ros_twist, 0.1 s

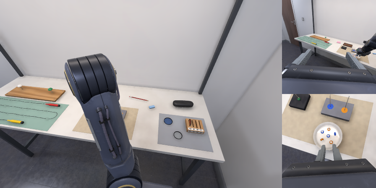R 231 -448 861, 18 -45 -87, -93 -36 -1, 22. L 383 32 1104, 47 -87 -13, -88 -47 -1, 110. Camera -16 -84 1509, 12 -74 -66, -99 -16 0

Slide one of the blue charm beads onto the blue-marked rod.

right_twist: {linear: {x: 0.039, y: -0.095, z: -0.034}, angular: {x: 0.00, y: 0.00, z: 0.00}}
right_gripper: {position: 0.022}
left_twist: {linear: {x: -0.005, y: 0.004, z: 0.001}, angular: {x: 0.00, y: 0.00, z: 0.00}}
left_gripper: {position: 0.110}
